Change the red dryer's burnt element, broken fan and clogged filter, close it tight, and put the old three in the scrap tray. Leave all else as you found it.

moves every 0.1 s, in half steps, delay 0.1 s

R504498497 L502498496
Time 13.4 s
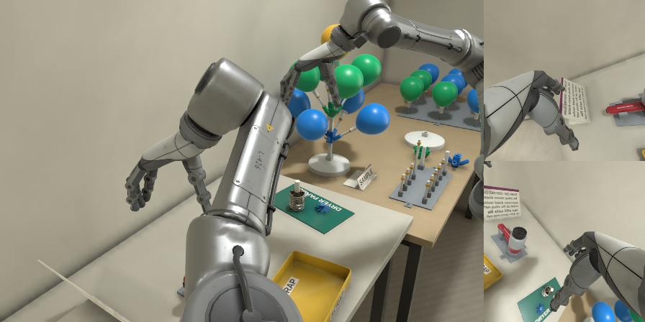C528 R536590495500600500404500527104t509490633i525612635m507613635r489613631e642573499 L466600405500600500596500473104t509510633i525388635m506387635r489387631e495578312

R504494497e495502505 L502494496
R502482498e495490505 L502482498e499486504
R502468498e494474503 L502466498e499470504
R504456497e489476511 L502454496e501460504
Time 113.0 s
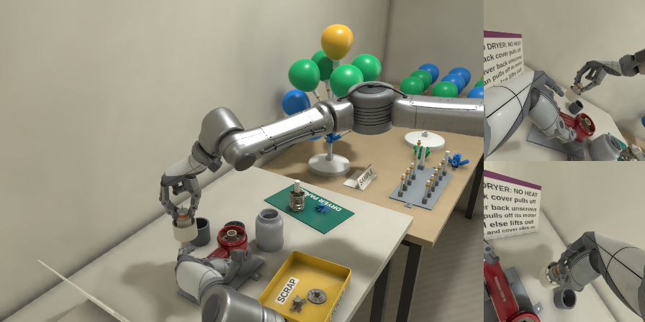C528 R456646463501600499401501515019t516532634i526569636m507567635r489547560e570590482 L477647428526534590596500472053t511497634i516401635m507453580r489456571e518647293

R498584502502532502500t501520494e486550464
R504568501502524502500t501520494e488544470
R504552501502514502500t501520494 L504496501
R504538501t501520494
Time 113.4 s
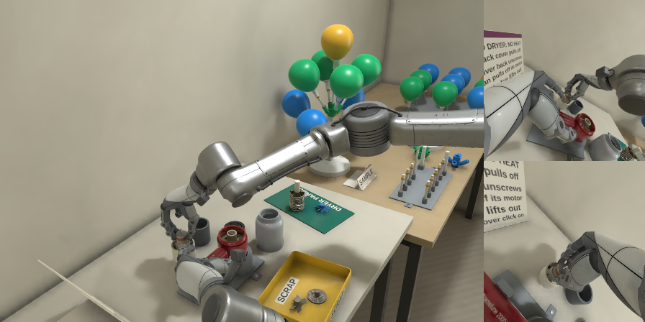C528 R455663464500600500407500535019t516532634i526569636m507567635r489547560e566601474 L477647428526534590596500472053t511497634i516401635m507453580r489456571e517647293

R504526499500502500500t501520494
R504510499t501520494
Rt501520494
Rt501520494
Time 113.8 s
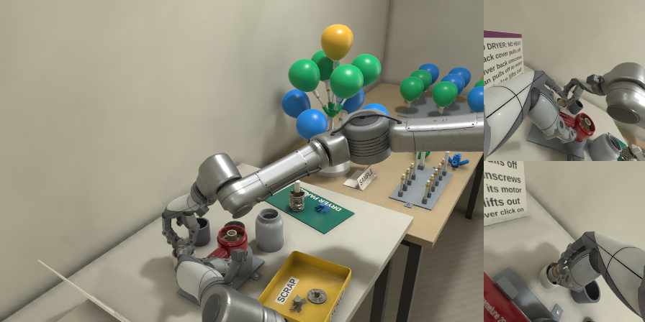C528 R455667463500600500407500536019t516532634i526569635m507567635r489547560e566603473 L477647427526534590596500472053t511497634i516401635m507453580r489456571e517647293

Rt501520494
Rt501520494
Rt501520494m500492497
Rt501520493
R506498501t501520493
Rt501520493
Rt500520494
Rt500520494
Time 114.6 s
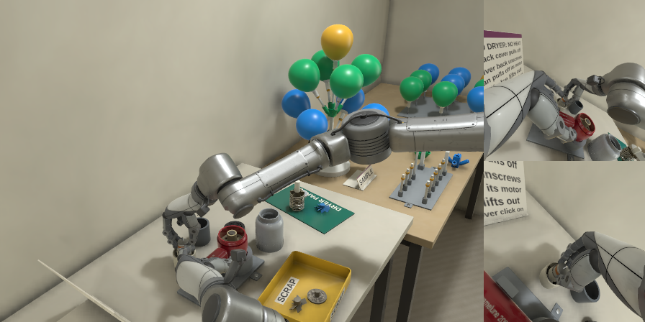C528 R455667463500600500407500536019t516532634i526569635m507567635r489547560e566604473 L477647428527534590596500472053t511497634i516401635m507453580r489456571e517647293

Rt500517495i499490497m500493498
Rt500507498i499496499m500497499
Rt500500499i500501500m500501500
Rt500499500
Ri500501500m500501500
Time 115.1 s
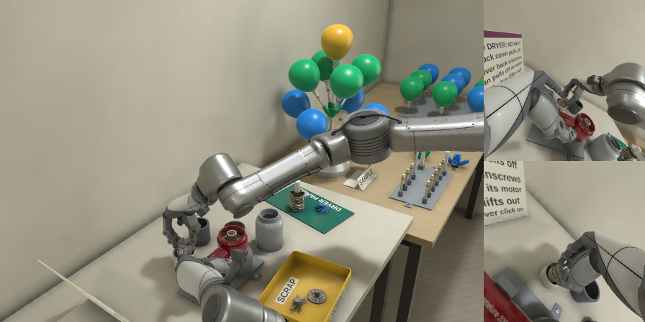C528 R455667463500600500407500536021t515531634i526569636m507568635r489547560e566604473 L477647428527534590596500472053t511497634i516401635m507453580r489456571e517647293

Rt500499500i500501500m500501500
Rt500499500i500502500m500502500
Rt499495500i500506500m500508500r500499502
Rt499495500r500498506
Rt499497500r500497507
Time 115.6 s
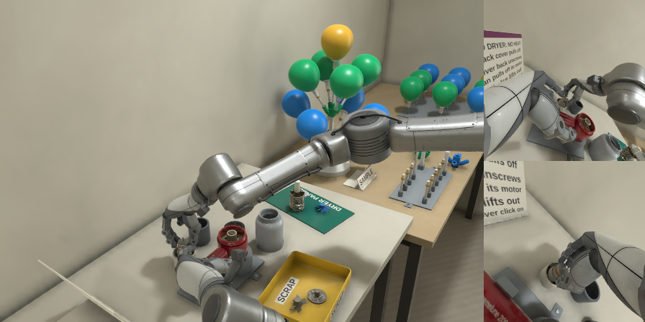C528 R455667463500600500407500536031t515527634i526574636m507574635r489546561e566604473 L477647428527534590596500472053t511497634i516401635m507453580r489456571e517647293

Rr500498507
Rr500499505
hold
R504482501r500500502
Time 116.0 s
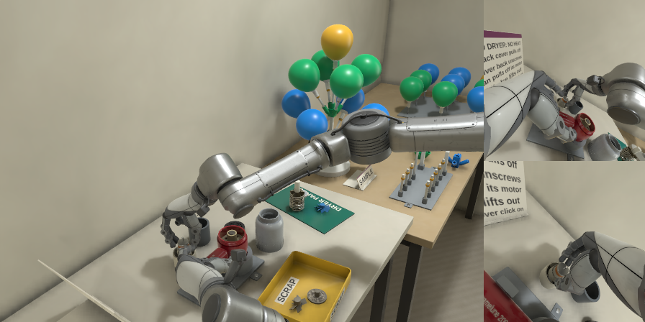C528 R455667463500600500407500536035t514525634i526576636m507577635r489544570e566604473 L477647428527534590596500472053t511497634i516401635m507453580r489456571e517647293

R504464501
R504448499500494502500
R508438499500486500500
R520442499500478500500
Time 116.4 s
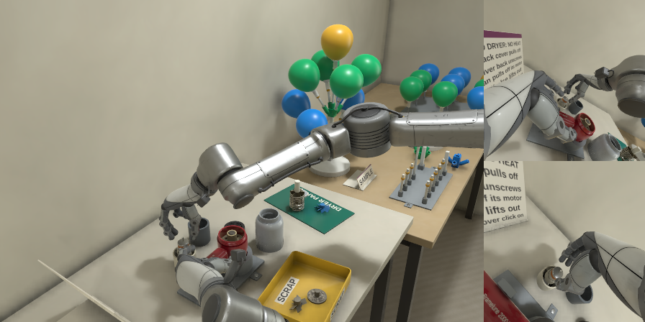C528 R455659463500600500406500533035t514525634i526576636m507577635r489544571e567600475 L477647428527534590596500472053t511497634i516401635m507453580r489456571e517647293

R535454496500470500500e526470548
R553466497500466500500e538474561
R565474494498464500500e542482564
R572480491498464500500e545490560
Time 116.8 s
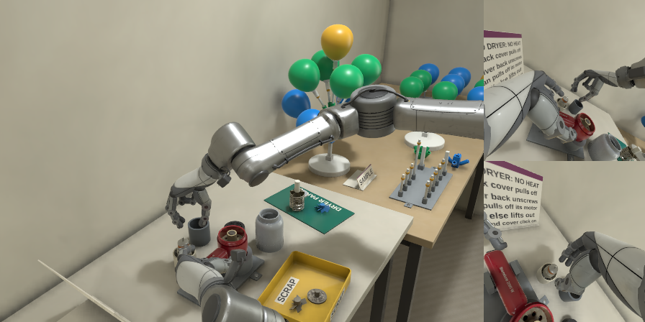C528 R465650462499600501400499508035t514525634i526576636m507577635r489544571e575593490 L477647428527534590596500472053t511497634i516401635m507453580r489456571e517647293

R572482491498464498500e547484554
R570484491498464498500
R569486493498464498500
R561496494498462498500
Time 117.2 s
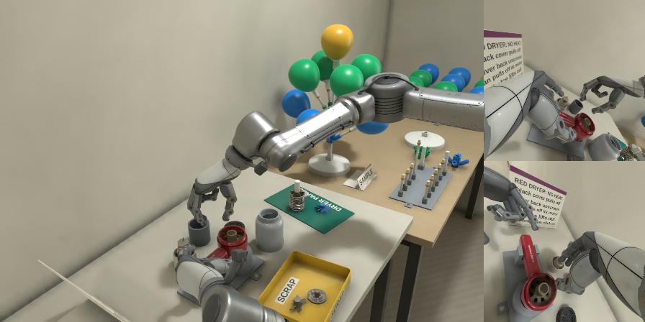C528 R479646460499600501402499482035t514525634i526576636m507577635r489544571e586589502 L477647427527534590596500472053t511497634i516401635m507453580r489456571e517647293

R549512496498464498500
R529528498498472500500
R514534498498480500500
R506524499500490498500
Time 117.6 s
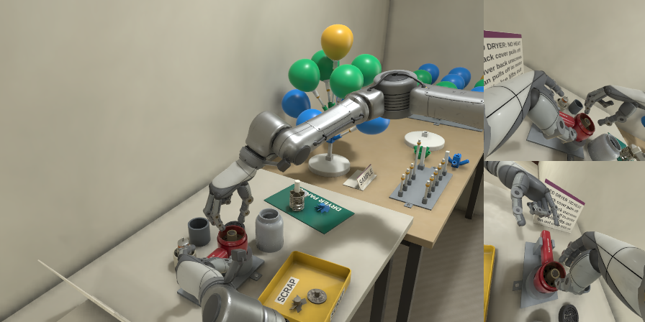C528 R486651459499600500408499461035t514525634i526576636m507577635r489544571e590592505 L477647428527534590596500472053t511497634i516401635m507453580r489456571e517647293

hold
R504498501500500500500
R504498501
hold
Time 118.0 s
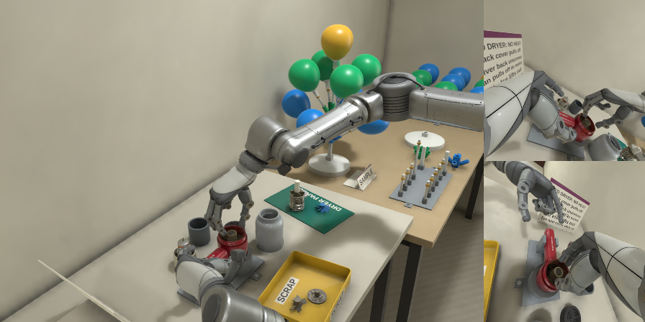C528 R486653459500600500408500460035t514525634i526576636m507577635r489544571e590592505 L477647427527534590596500472053t511497634i516401635m507453580r489456571e517647293

hold
Rt500501500i500498500m500499500
Rt501504500i500495500m500495500
Ri499497499m500498499
Rt500499500i500498500m500499500
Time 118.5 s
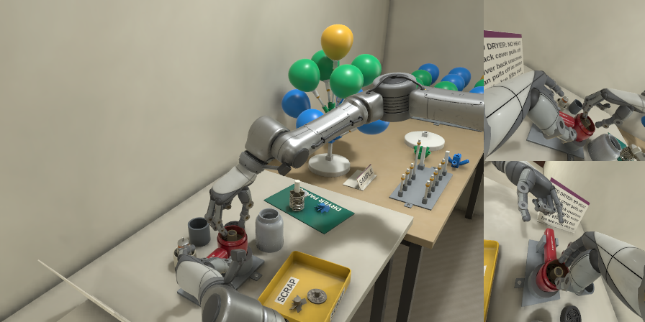C528 R486653459500600500408500460030t515527634i526573636m507574635r489544571e590592505 L477647428527534590596500472053t511497634i516401635m507453580r489456571e517647293

Rt500501500i500499500m500498500
Rt500505499i500497500m500497500
Rt500500501i500499500m500499500
Rt500499500
Rt500499500m500500501
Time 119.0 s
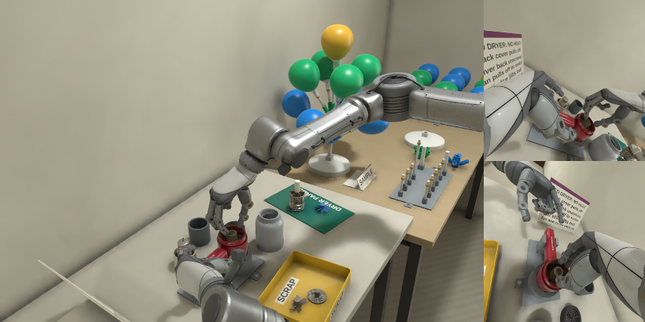C528 R486653459500600500408500460027t515528634i526571635m507573635r489544571e590592505 L477647428526534590596500472053t511497634i516401635m507453580r489456571e517647293

R504502499t500501500m500499500
R502506498m500499500
R502510498
R502512498
R504514499
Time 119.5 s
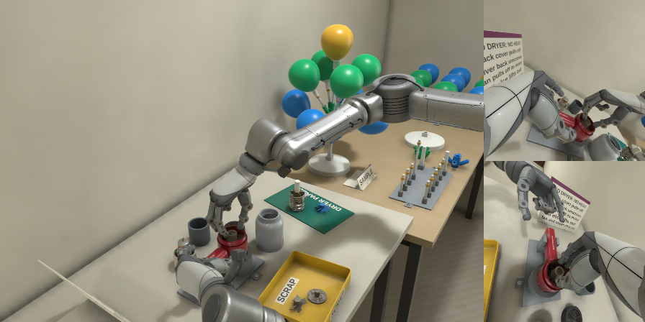C528 R486655459500600500408500460026t515529634i526571635m507572635r489544571e590594505 L477647428526534590596500472053t511497634i516401635m507453580r489456571e517647293

R504512501
R504508501
hold
hold
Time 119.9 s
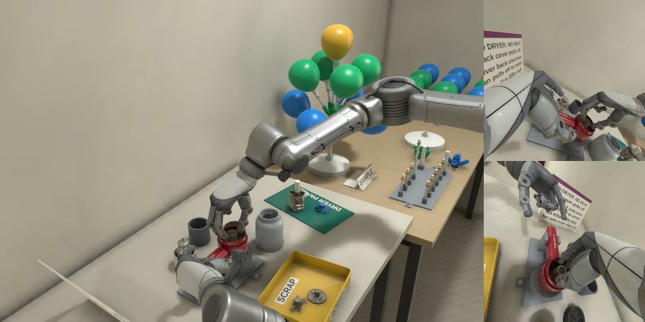C528 R486656459500600500408500460023t515531634i526571635m507570635r489544571e590595505 L477647427526534590596500472053t511497634i516401635m507453580r489456571e517647293

Rm500502501
Rt500499500i500499500m500501501
Rt501503500i500495500m500497501
Rt501504500m500496501
Ri500495500m500496500
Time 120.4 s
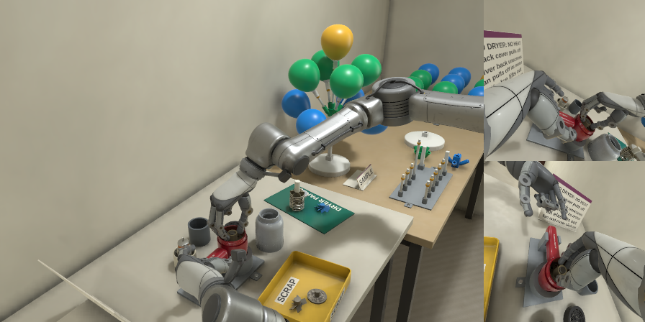C528 R486657459500600500408500460019t516532634i526568636m507568636r489544571e590595505 L477647428527534590596500472053t511497634i516401635m507453580r489456571e517647293

Rt500499500i500494500m500501500
Rt500505499i499498499m500498499
Rt501511497i499496498m500495498r500500497
Rt502516495i498495497m499493497
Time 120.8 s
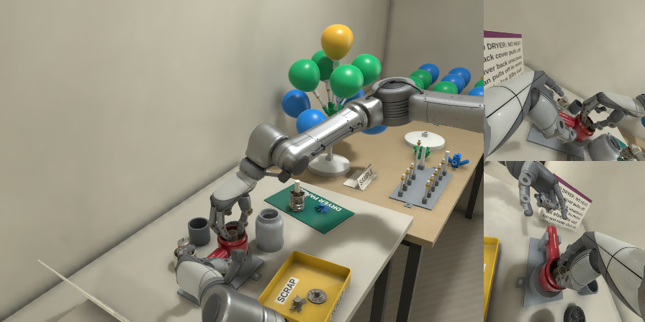C528 R486657459500600500408500460018t515532634i526566636m507567635r489544571e590595505 L477647428527534590596500472053t511497634i516401635m507453580r489456571e517647293

R502498500t501515496i499494498r500500497
R502484500t501514496i499493498r500500497
R502464500t501513496m500493498r500500497
R504444501t501513496r500500497e498462502
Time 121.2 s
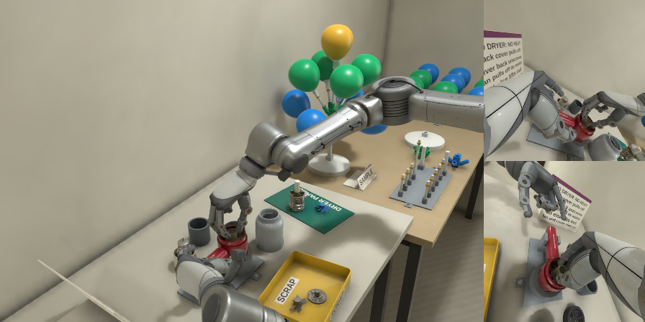C528 R486654459500600500408500460016t516534634i526566635m506567635r489544566e590593505 L477647428527534590596500472053t511497634i516401635m507453580r489456571e517647293

R505432505t501513496r500501497
R516440530t501513496r500501497
R528462562t500513496r500501497
R537486587t500513496r500501497
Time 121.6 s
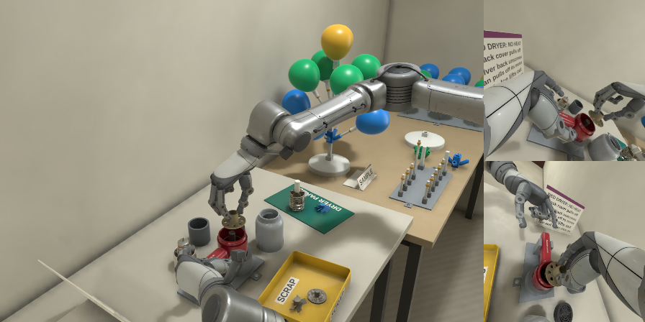C528 R488643463500600500408500460016t516534634i526566635m506567635r489545563e592586507 L477647427527534590596500472053t511497634i516401635m507453580r489456571e517647293

R542504598t500513496
R542512598t500513496r500501499
R542512598t500513496r500501499e547502526 Le498498504
R542518596t500513496e543502524
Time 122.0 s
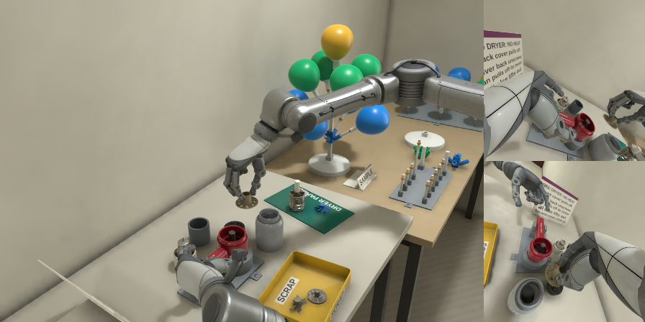C528 R496644484500600500408500460016t516534634i526566635m506566635r489546561e603586514 L477647428527534590596500472053t511497634i516401635m507453580r489456571e517647293

R540524594t500513496
R534548579t500513496
R527570560t500513496
R517588537t500513496
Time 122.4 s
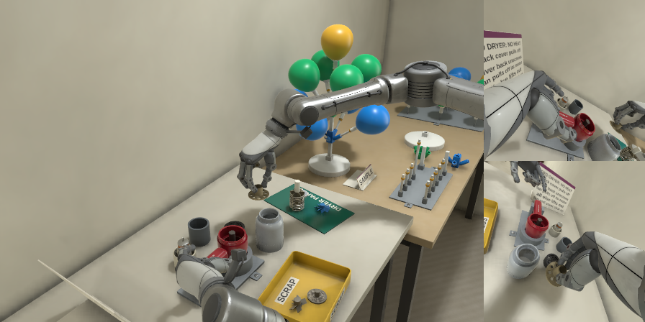C528 R504655504500600500408500460016t516534634i526566635m506566635r489546560e614592519 L477647428526534590596500472053t511497634i516401635m507453580r489456571e517647293

R508592515t500513496
R502580500t500513496e485542488
R502558498t500513496
R502540498t500513496
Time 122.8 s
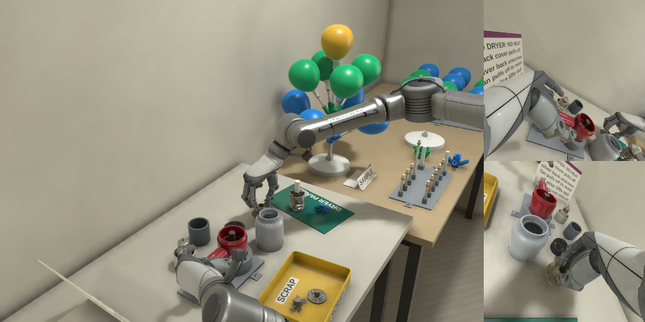C528 R505672506500600500408500460016t516534634i526566635m506566635r489546560e613600518 L477647428526534590596500472053t511497634i516401635m507453580r489456571e517647293

R504534499t500513496
R502518500t500513496
Rt499513496
Rt499513496
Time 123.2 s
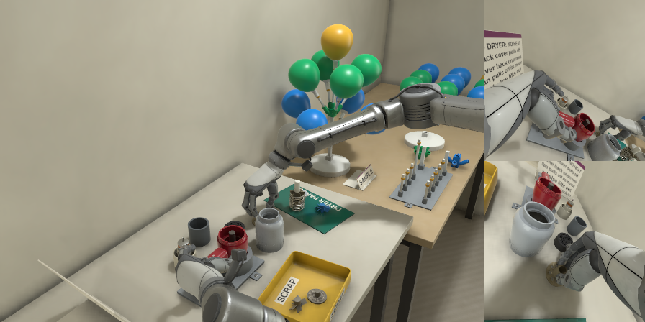C528 R505677506500600500408500460016t516534634i526566635m506566635r489546560e613603517 L477647428526534590596500472053t511497634i516401635m507453580r489456571e517647293

Rt499511497i499494498m500494497
Rt499509498i499495499m500495498
Rt499509498
R502500498t499509498
R500500498t499510497
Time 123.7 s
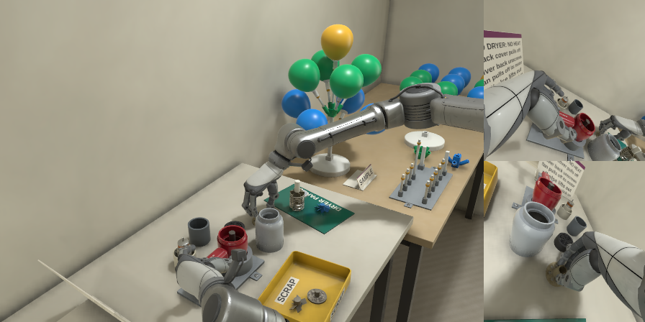C528 R505677506500600500408500460016t516533634i526566635m507566635r489546560e613603517 L477647428526534590596500472053t511497634i516401635m507453580r489456571e517647293

Rt499511497
R502500498t499512496i499495498
Rt499513496i499494498m500494498
Rt499514496
Rt499508498i499496499m500496499
Rt500501500i500499500m500499500
Rt500499500i500501500m500501500
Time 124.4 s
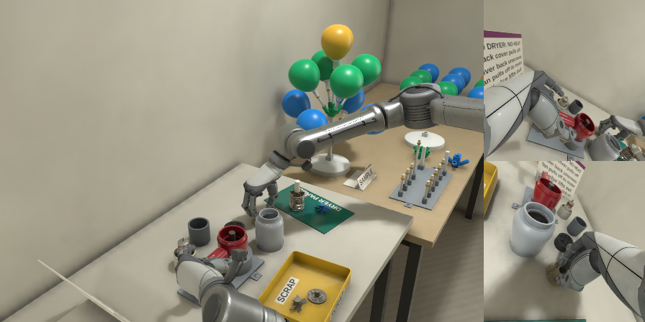C528 R505677506500600500408500460017t516533634i526566635m507566635r489546560e612603517 L477647428526534590596500472053t511497634i516401635m507453580r489456571e517647293

hold
Rt500499500i500501500m500501500
Ri500501500m500501500
Rt499496500i500504500m500505500
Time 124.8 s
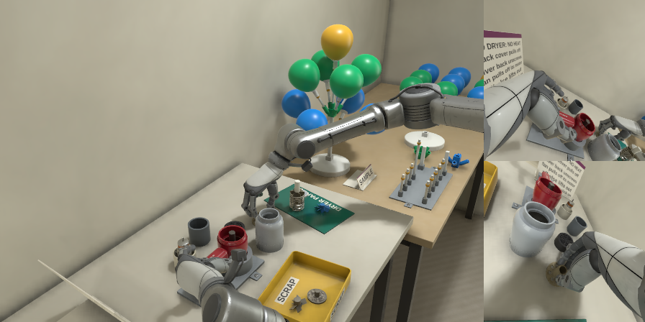C528 R505677506500600500408500460020t515531634i526567635m507568635r489546560e612603517 L477647428526534590596500472053t511497634i516401635m507453580r489456571e517647293

Rt499495500i500506500m500506500r500498504
Rt499497500r500497507
Rr500497507
R502492498r500499506
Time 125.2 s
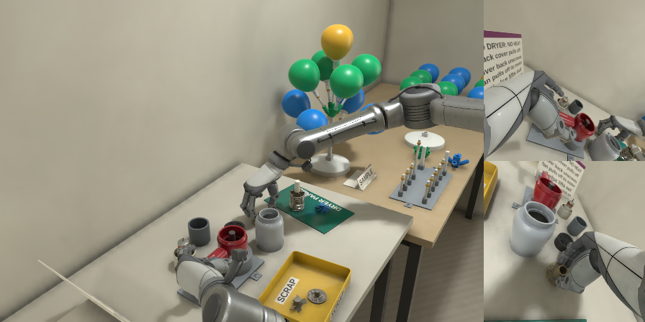C528 R505677506500600500408500460029t515527634i526572635m507573635r489544564e612603517 L477647428526534590596500472053t511497634i516401635m507453580r489456571e517647293

R502474498r500500505
R500452498500502500500
R499428492500506500500
R495414479500510500500e495450505
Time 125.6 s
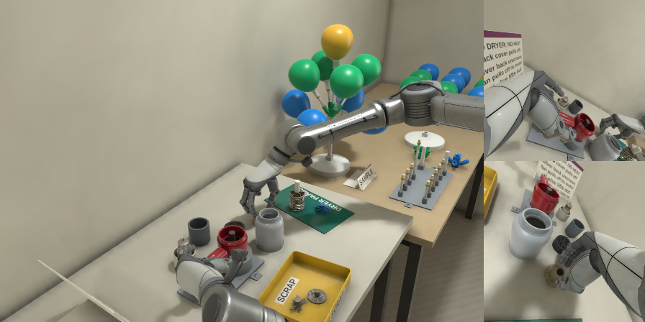C528 R505670506500600500408500461030t515527634i526573636m507574635r489543571e614599518 L477647428527534590596500472053t511497634i516401635m507453580r489456571e517647293

R487416458500514500500
R478430437500514500500 L503500504498500500500
R470452420500514500500 L507506521492500503500
R465468411500512500500 L513514540483500504500
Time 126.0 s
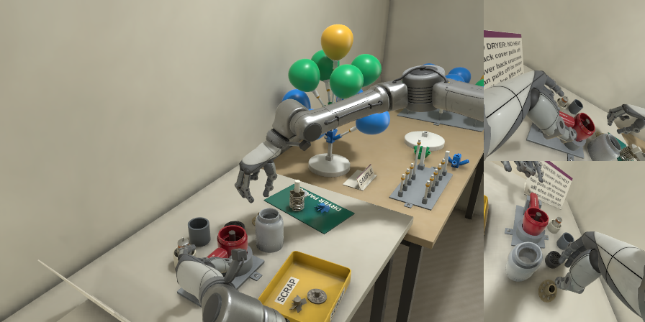C528 R501654495500600500404500470030t515527634i526573636m507574635r489543571e610590517 L477647428526535590596500472053t511497634i516401635m507453580r489456571e516647295

R464476407500512500500 L517520557479500505500
R464476407500512500500 L518520563475500507500
R466478407500512502500e446496467 L520520563475500509500
R467482409500510502500e442502462 L522520563475500509500
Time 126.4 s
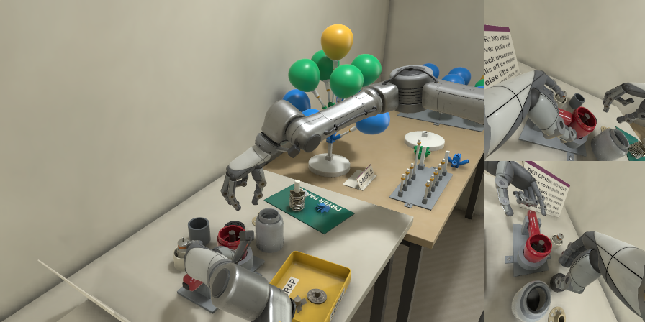C528 R493649478501600501402501478030t515527634i526573636m507574635r489543571e601590513 L480652439525548584596500472053t511497634i516401635m507453580r489456571e511647305

R470498418500510500500e449516461 L522520563473500509500
R478514437500510500500e458520466 L520520561475500507500
R490528464500508502500 L517518553479500505500
R500526488 L513510538485500504500e485488551
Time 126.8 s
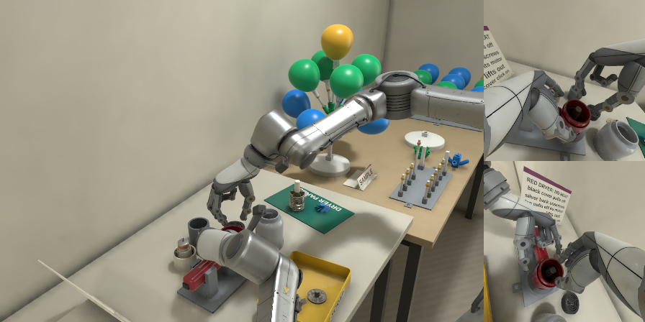C528 R486650460500600501401501487030t515527634i526573636m507574635r489543571e590593505 L484658453522565572596500472053t511497634i516401635m507453580r489456571e505645325

R504514501 L508500517
L506498503498500502500
hold
R502498498
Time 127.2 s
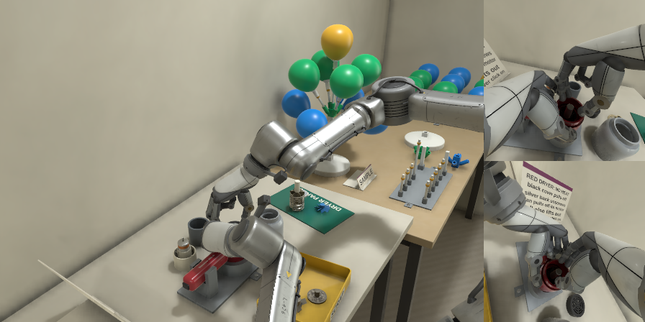C528 R486653459500600500401500488030t515527634i526573636m507574635r489543571e590595505 L485659457520569569596500472053t511497634i516401635m507453580r489456571e504644327

hold
hold
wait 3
L500498498
hold
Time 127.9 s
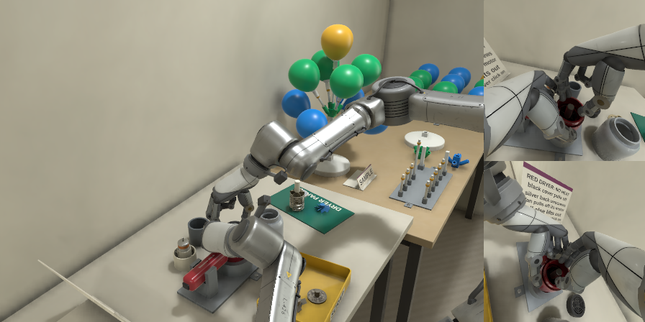C528 R486653459500600500401500488030t515527634i526573636m507574635r489543571e590595505 L485659457520569569596500472053t511497634i516401635m507453580r489456571e504644327

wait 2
Rt500503500i500497500m500497500
Rt501505500i500495500m500495500
Rt501505500i500495500m500495500
Rt500502500i499499500m500499500
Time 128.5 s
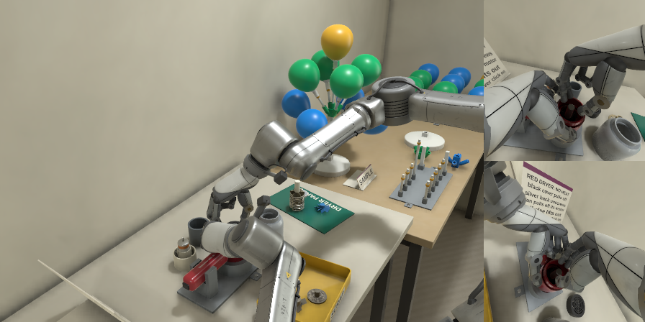C528 R486653459500600500401500488023t515531634i526570636m507570635r489543571e590595505 L485659456520569569596500472053t511497634i516401635m507453580r489456571e504643327

Rt500506499i499497499m500497499r500500499
Rt500501500i500499500m500499500r500500501
R502502498t500503499i500497499m500498499r501500500
R502508498t500499500i500501500m500500501r500500501
R502514498i500501500
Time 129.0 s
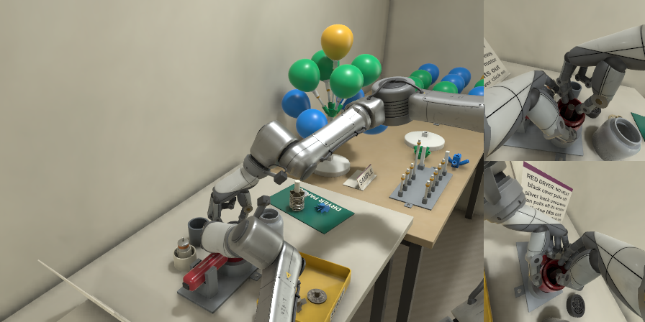C528 R486653459500600500401500488017t516534634i526567635m507568635r489543571e590595505 L485659456520569569596500472053t511497634i516401635m507453580r489456571e504643327

R502518500
R502516500
hold
hold
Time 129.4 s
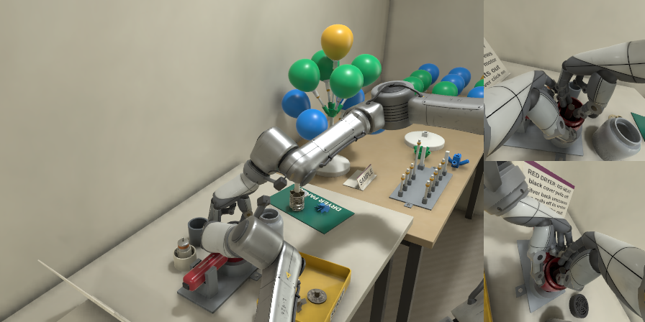C528 R486657459500600500401500488017t516534634i525568635m507567636r489543572e590597504 L485659456520569569596500472053t511497634i516401635m507453580r489456571e504643327

Rm500499500 Lt500498500i500501500
R502500500t500503501i500497501m500495500 Lt501495500i500504500
Ri500496501m500495500 Lt501492500i500508500
Rt501504500i500495500m500494500 Lt502490500i500510500
Rt501506500i500493500m500494500 Lt500499500i500511500
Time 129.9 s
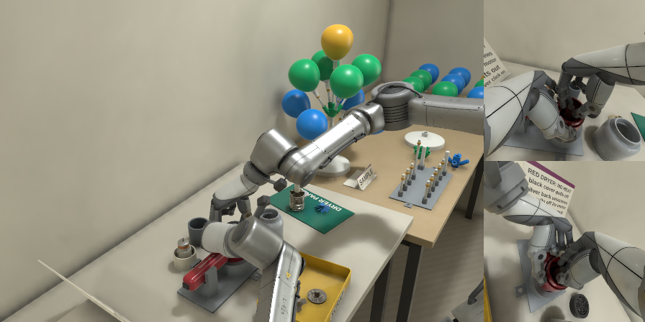C528 R486657459500600500401500488012t516536635i526565636m507563636r489543572e590598504 L485659456520569569596500472046t512492634i516407635m507453580r489456571e504644327

Rt500501499i500493499m500499499 Lt500498500i500503500
Rt500503499i500497499m500497498 Lt500491500i500505500m500500499r500500499
Rt501513496i499495498m500493497r500500498 Lt500489500m500500497r500500497
Rt502520494i498493497m499490496r500500497 Lt501489500i500505500
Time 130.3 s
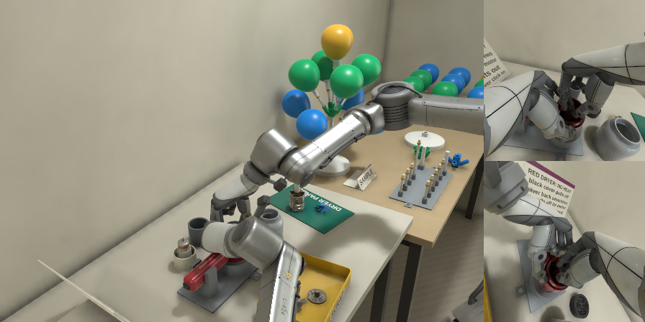C528 R486657459500600500401500488009t516536635i526561636m507562636r489543572e590598504 L485659456520569569596500472043t512491634i516412636m507453579r489456571e504643327

Rt502519494i498492497r500500497 Lt500491500i500506500m500500497r500500497
Rt502518494i498491497r500500497 Lt500492500
Rt502518494m500491496r500500497 L502502500t500491500i500508500
Rt502518494r500500497 L502504500t501490499i501509499m500500499r500499499
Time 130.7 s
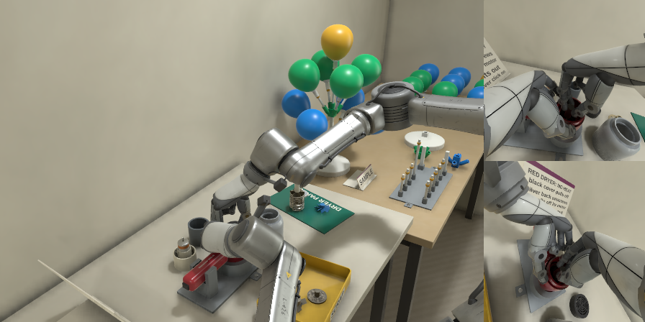C528 R486657459500600500401500488006t516538634i526561636m506560636r489543567e590598504 L485659456520569569596500472042t512491634i516412636m507453576r489456567e504643327

Rt502518494i498491496r500500497 L502504502t501488499i501510499m500500498r500499498
Rt502518494r500501497 L502506502t501486499i501511499
Rt502518494r500501497 Lt501485499m500500498
Rt502518494r500501497 Lt501484499i500512499m500500498r500500499
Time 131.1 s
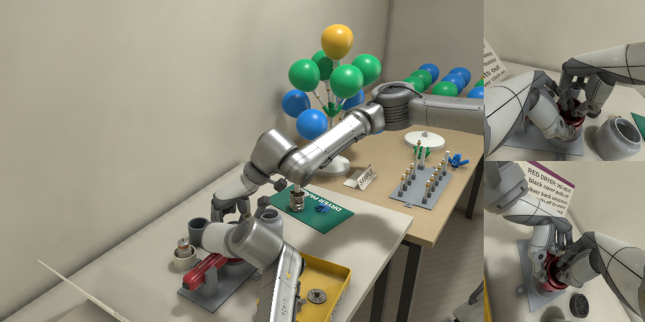C528 R486657459500600501401500488006t516538635i527561635m506560636r489544563e590598504 L485659456520569569596500472042t512491634i517413635m507452574r489455565e504644327

Rt502518494 Lt501483499i500514499r500500498
Rt502518494r500501498 Lt501481499i500515498m500500498
Rt502518494 Lt501480499i501516498
R502496498t502518494i497491497r500502499 Lt501479498i501517498r500499499
R502494498t502518494 Lt501478498i501518498m500500499
R502492500t502520492i497490496m500490495 Lt501477497i501519497m500499498r500499499
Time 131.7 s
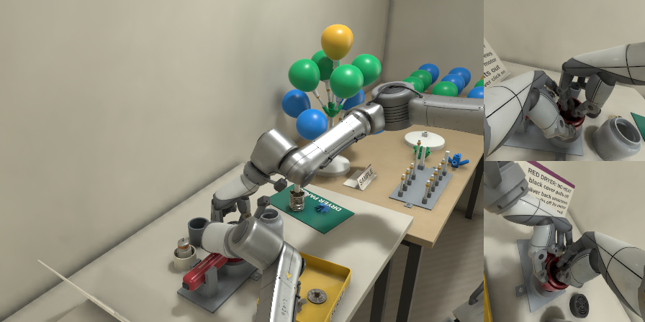C528 R486657459500600501401500488006t516538635i526561636m506560636r489547560e590598504 L485659456520569569596500472041t512490634i517413635m507452571r489454563e504644327

R502490500t502523491i497488495m500489494 Lt501476497i501520497r500500499
R502480500t502525490i497487495m499488494 Lt502474497i502521497r500500498
R502466500t502525490 L502506500t502474497i502522497m500500499
R500456500t502525490 Lt502474497r499499499
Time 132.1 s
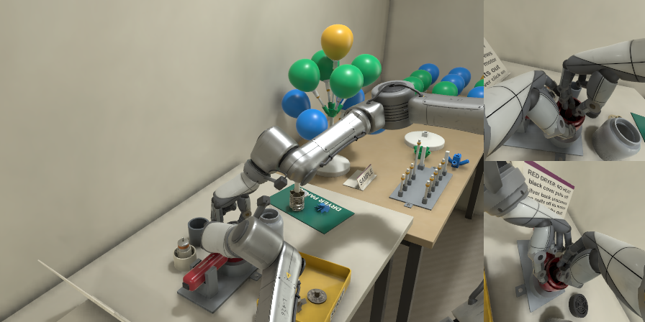C528 R486655459500600501401500488006t517539634i526561636m506560636r489547560e590597504 L485659456520569569596500472041t512490634i517413635m507451569r489454561e504644327

R500448498t502524490 Lt502474497i501522496m500500499
R502448498t502524490 Lt502474497r500499499
R502450500t502524490 Lt502474497
R502452500t502524490i497486494 Lt502474497m500500499
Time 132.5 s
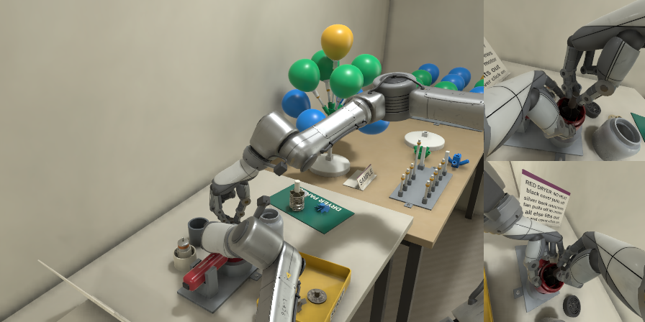C528 R486645459500600500401500488005t517539634i526562636m506560636r489547560e590590505 L485659456520569569596500472041t512490634i517414635m507452568r489453560e504644327

R502452500t502523490 Lt502473497
R504452501t502523490 Lt502473497
R504454501t501523490e496470498 Lt502473497e501504504
R502460500498500498500t501523491e498470498 Lt502474497
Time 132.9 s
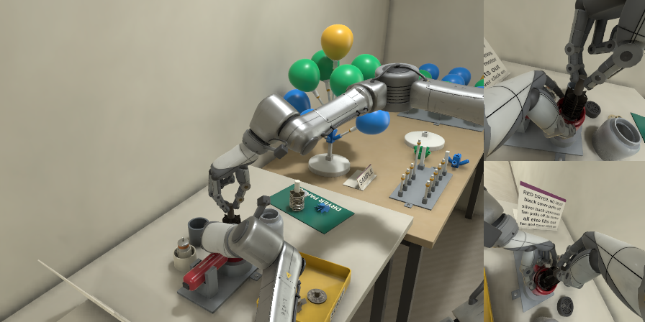C528 R486635459499600500401499488005t517539634i525561636m506560636r489547560e590584505 L485659456520569569596500472041t512489634i517413635m507452567r489453560e504644327

R500458500t501523491e498474498 Lt502474497
R504444499500498500500t501523491e498472498 Lt502474497
R515430496500494500500t501523491e504458501 Lt502474497
R542432487500490500500t501523491e523460513 Lt502474497
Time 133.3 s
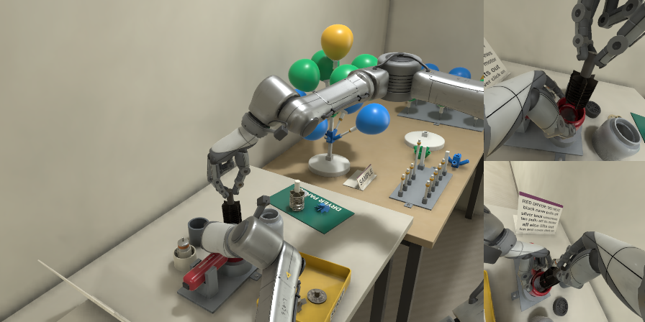C528 R487624458500600500401500486005t517539634i525561635m506560636r489547560e591577505 L485659456521569569596500472041t512489634i517413635m507452567r489453560e504644327

R570444477500486500500t501524491e535470523 Lt502474497
R590474471500488498500t501523491e547482530 Lt502474497
R599500466500490498500t500524491e550498533 Lt502474497
R603518465500490498500t500524491e552510533 Lt502474497
